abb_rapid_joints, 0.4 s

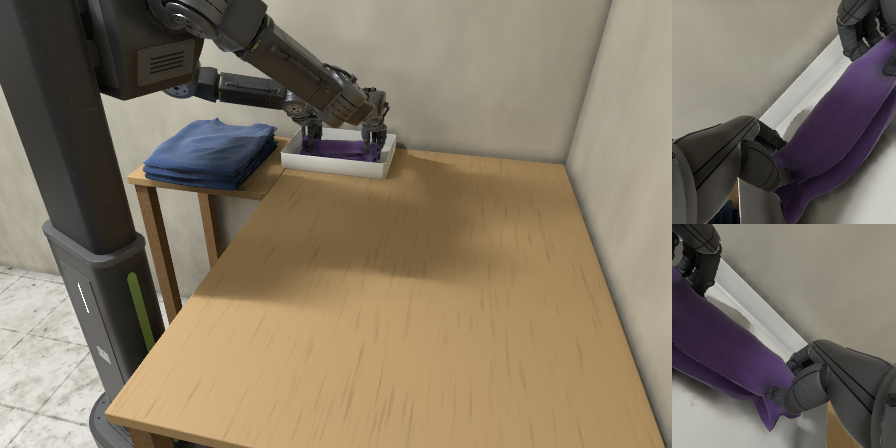R joints 46 21 -57 50 53 -36 -5, 642 -157 34, 2 1 -100, 90 43 2, 11, tips 18 30 103, 17 54 105, 3 53 104, -11 50 103, -23 51 92. L joints 40 -1 -62 57 -3 -69 77, 577 -7 31, 2 1 -100, -95 -30 -2, 10, tips 7 -28 104, 18 -50 105, 4 -51 105, -10 -51 103, -23 -47 92. Torso joints 843. Base. Camera -457 -866 612, 67 51 -54, 60 -80 0
T_ROB_R: MoveAbsJ [45.8,21.0,-56.8,50.2,53.0,-35.9,-4.8], vmax, fine, tool0;
T_ROB_R: g_MoveTo 10.5;
T_ROB_R: Set_thumb [17.8,30.4,103.3];
T_ROB_R: Set_index [16.9,53.9,104.8];
T_ROB_R: Set_middle [2.8,53.1,104.1];
T_ROB_R: Set_ring [-10.7,50.3,102.8];
T_ROB_R: Set_little [-23.1,51.3,92.0];
T_ROB_L: MoveAbsJ [39.9,-1.1,-61.9,56.6,-3.2,-68.8,77.0], vmax, fine, tool0;
T_ROB_L: g_MoveTo 10.4;
T_ROB_L: Set_thumb [6.9,-27.7,104.1];
T_ROB_L: Set_index [18.2,-50.0,105.1];
T_ROB_L: Set_middle [3.5,-51.4,105.3];
T_ROB_L: Set_ring [-10.4,-51.1,102.7];
T_ROB_L: Set_little [-23.1,-46.9,92.2];
Set_torso [843.2];
Set_base [0.0,0.0,0.0];

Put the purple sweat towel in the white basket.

T_ROB_R: MoveAbsJ [45.7,20.6,-56.8,49.3,53.4,-35.5,-5.6], vmax, fine, tool0;
T_ROB_R: g_MoveTo 0.6;
T_ROB_R: Set_thumb [15.0,47.9,96.4];
T_ROB_R: Set_index [17.0,42.1,100.9];
T_ROB_R: Set_middle [3.2,49.1,102.6];
T_ROB_R: Set_ring [-10.6,49.2,102.5];
T_ROB_L: MoveAbsJ [39.9,-1.5,-61.9,55.5,-3.4,-68.0,77.3], vmax, fine, tool0;
T_ROB_L: g_MoveTo 0.0;
T_ROB_L: Set_thumb [14.5,-51.6,95.0];
T_ROB_L: Set_index [16.9,-39.7,101.0];
T_ROB_L: Set_middle [3.7,-45.0,103.1];
T_ROB_L: Set_ring [-10.1,-46.8,101.2];
T_ROB_L: Set_little [-22.9,-47.1,92.1];
